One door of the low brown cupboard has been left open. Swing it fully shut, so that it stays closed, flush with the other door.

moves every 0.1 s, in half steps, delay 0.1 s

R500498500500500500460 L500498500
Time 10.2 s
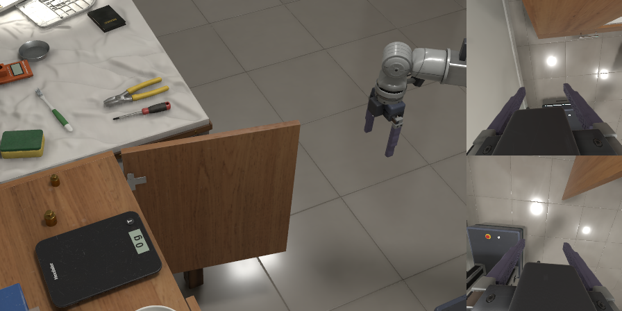C546 R588794551500600500458500591080e613731545 L570793372500600500458500591080e593731382

R491498508498498500460
R479498520498492502460
R456498539495486505460 L502498500
R435498555493480507460
R419496566491476508460
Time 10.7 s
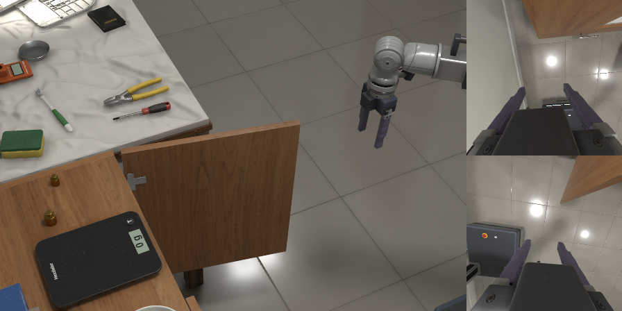C546 R582793556498600497451501587051e609731550 L570793372500600500458500591080e593731382

R415496567492474510460
R413496565492474510462
R410494562492474510500
R406494554492476510500
R403494545492476510500
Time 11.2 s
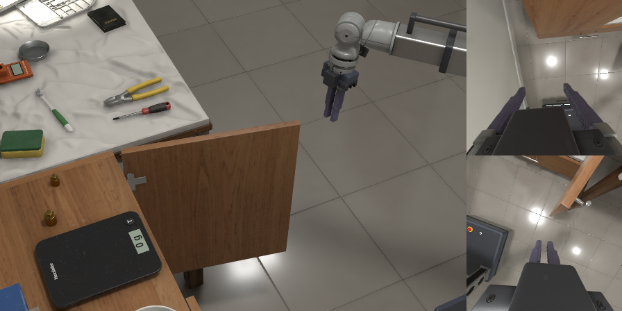C546 R559793573492599488432503574006e590731570 L570793372500600500458500591080e593731382

R398492533492474510500
R396492520492474510500
R394492502491476508500
R393490485492476510500
R396490469490474510500
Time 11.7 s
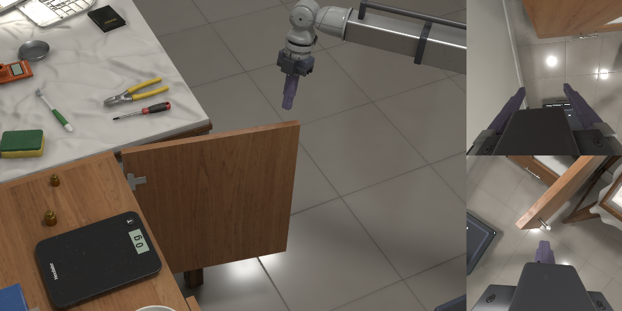C546 R532792579488597478417503556000e565731583 L570793372500600500458500591080e593731382

R402488453490474510500
R420490452491478508500
R444492460495484507500
R471494477497492505500
R490494490
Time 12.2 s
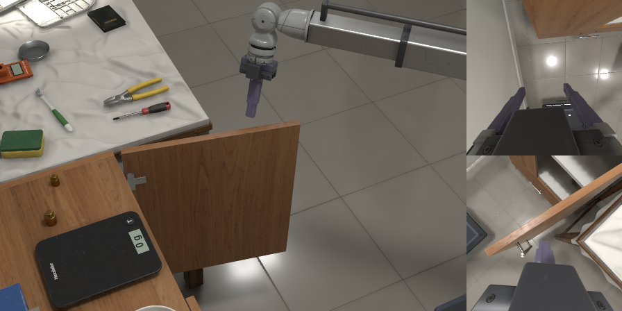C546 R511790569487594469408500539000e544731581 L570794372500600500458500591080e593731382

hold
hold
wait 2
R502502500 L500504500
R502516500e498520498 L500518500e500520500
R500534500e498536498 L502534500e500536500
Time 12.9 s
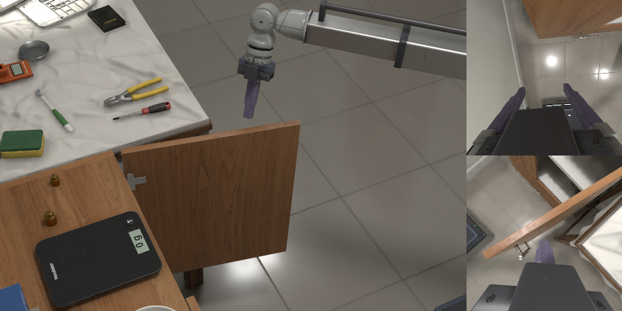C546 R510790568486594468408500539000e542731580 L570794372500600500458500591080e593731382

R500544500e498544498 L502544500e502544500
R502540498e498542498 L502540500e500542500
R502526498e500530500 L502526500e500530500
L502510500
hold
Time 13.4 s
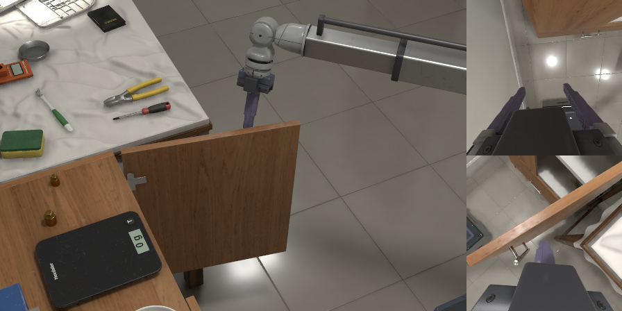C546 R510800568487594468408500539000e542741580 L570803372500600500458500591080e593741382

hold
R506496491
R510496478500504500500
R514496465500506500500
R516496456502508500500
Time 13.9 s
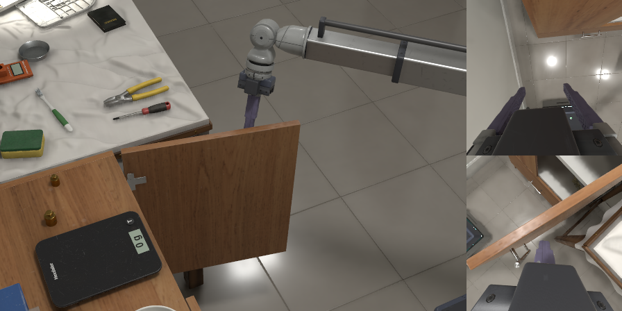C546 R511800565486594468409500541000e544741576 L570804372500600500458500591080e593741382

R518498446502510500500
R517496430500512500500
R515496418500514500500
R513496408500516500500
R509496397500518500500
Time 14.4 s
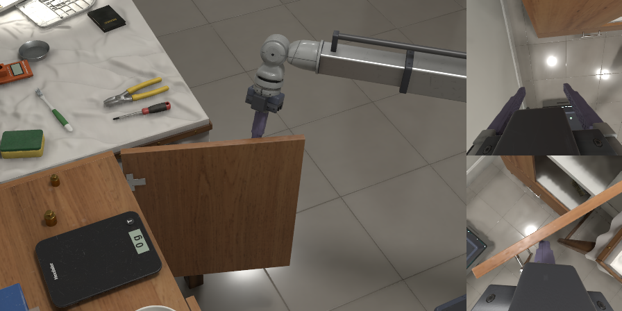C546 R514800551483594470413500549000e549741563 L570804372500600500458500591080e593741382

R502496390500520500500
R493496385500520500500
R484496385500520500500
R475496387498520500500
R467496388498520500500
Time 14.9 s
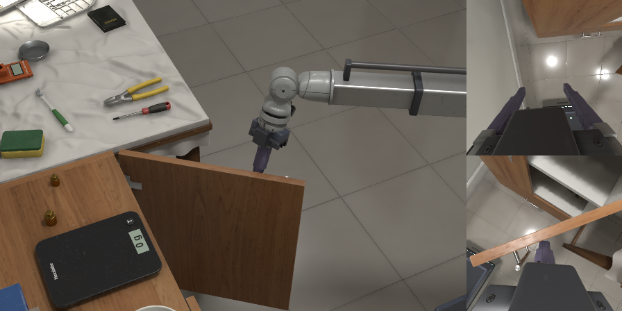C546 R513800522478594474423499564000e552741537 L570804372500600500458500591080e593741382

R460496394500520500500
R452496395500520500500
R443496401500520500500
R437496402498520500500
R430496409498520500500
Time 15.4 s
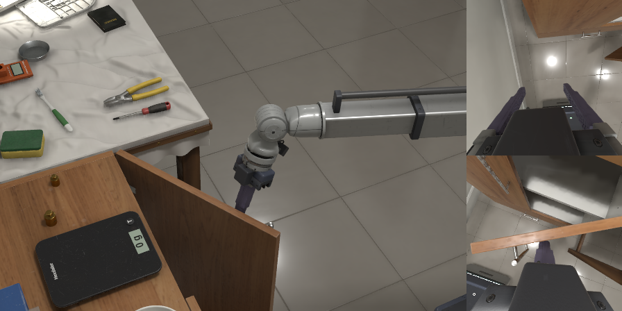C546 R502800495474594479436500577000e543741510 L570804372500600500458500591080e593741382

R425496416500518500500
R428496432500516500500
R437496445500514500500
R449496459498512500500
R457496467500510502500
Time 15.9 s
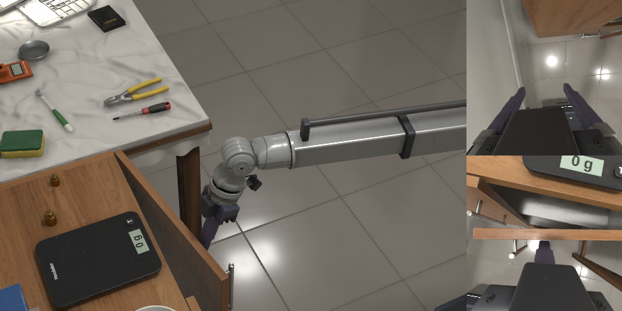C546 R483800475471594483449500586000e526741490 L570804372500600500458500591080e593741382

R465496476500508502500
R470496481500506500500
R475496486498506500500
R480496490
R489496494500502500500
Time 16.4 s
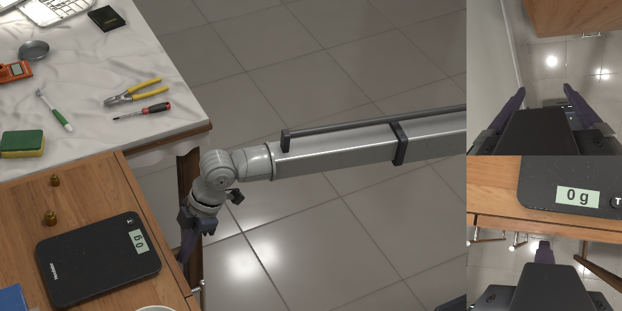C546 R473800468470594485455500589000e517741483 L570804372500600500458500591080e593741382

hold
hold
hold
hold
R516496507500500502540
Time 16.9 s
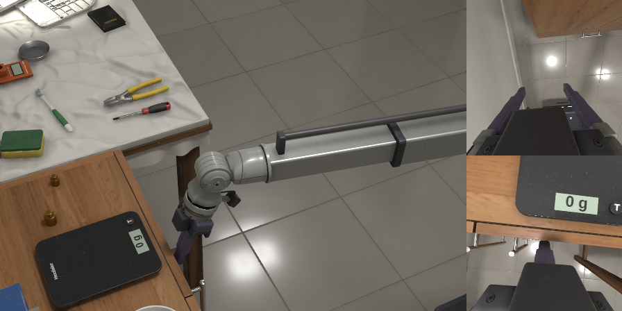C546 R472800467470594485456500590000e515741482 L570804372500600500458500591080e593741382

R534496516500500502540
R558496528500500500540
R574496537500500500540
R583496541500500500540
R583496539500500500540
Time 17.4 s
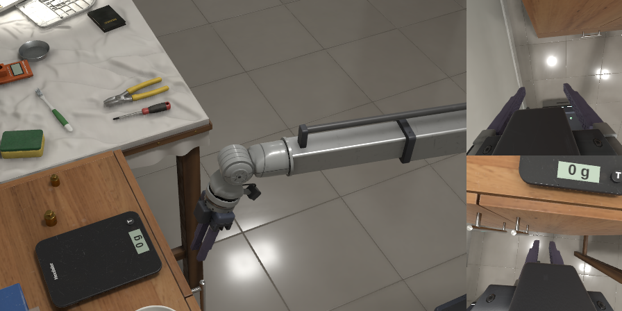C546 R484800474469594485456500590024e526741487 L570804372500600500458500591080e593741382

R567496530500500500540
R544496520500500500540
R522498510500500500533
hold
hold
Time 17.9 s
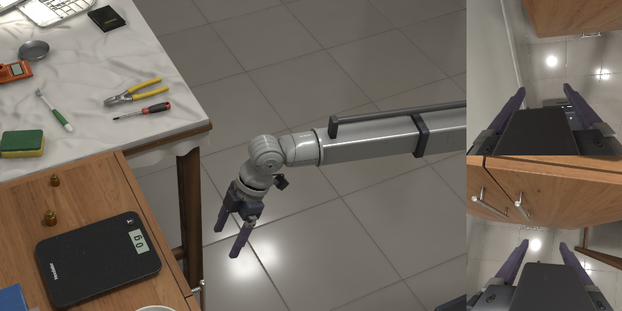C546 R497800479469594485456500590069e541741494 L570804372500600500458500591080e593741382

hold
hold
hold
hold
hold
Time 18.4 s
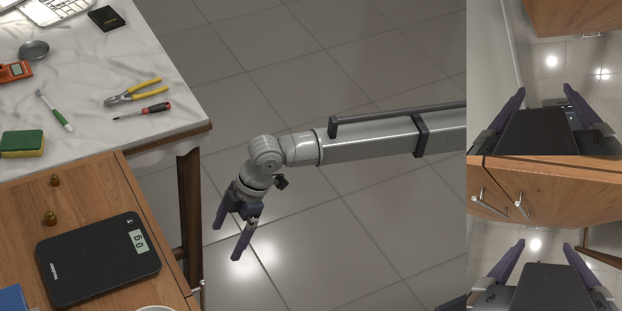C546 R497800479469594485456500590080e541741494 L570804372500600500458500591080e593741382

hold
hold
hold
hold
hold
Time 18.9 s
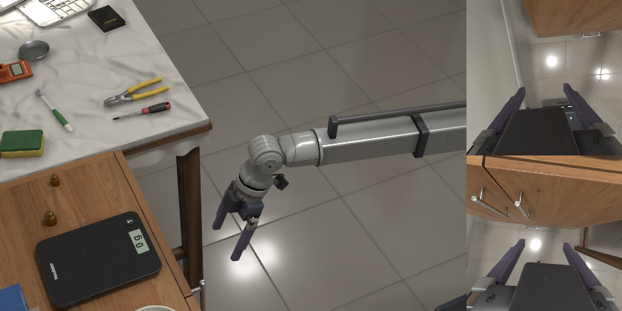C546 R497800479469594485456500590080e541741494 L570804372500600500458500591080e593741382

done
